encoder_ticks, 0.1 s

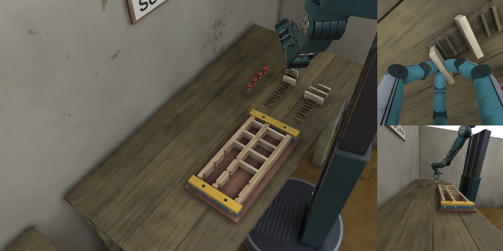R joints 67 28 58 -39 -94 -79, 187 -430 50, 0 0 -100, 98 20 0, 10, tips 0 -13 150, 13 8 152, -10 6 150. Torso joints 842. Base. Camera 42 968 1260, 30 -57 -77, -92 -39 -7
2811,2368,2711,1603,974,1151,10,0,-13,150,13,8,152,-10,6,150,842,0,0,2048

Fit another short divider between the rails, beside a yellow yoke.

2810,2359,2787,1598,922,1110,0,0,-8,148,3,1,146,-3,2,146,842,0,0,2048
